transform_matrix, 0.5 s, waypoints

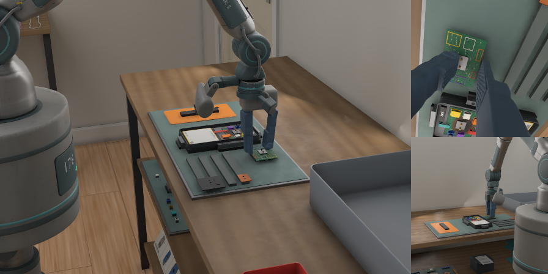R 570 166 37, -1 -1 -100, -95 -31 1, 30. Base. Camera 574 -1356 706, -7 92 -39, 100 6 -4
matrix: 0.309 -0.951 -0.010 0.570 -0.951 -0.309 -0.009 0.166 0.005 0.013 -1.000 0.037; gripper: 0.030
base: 0.000 0.000 0.000

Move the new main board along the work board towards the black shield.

matrix: 0.309 -0.951 -0.010 0.569 -0.951 -0.309 -0.009 0.166 0.005 0.013 -1.000 0.028
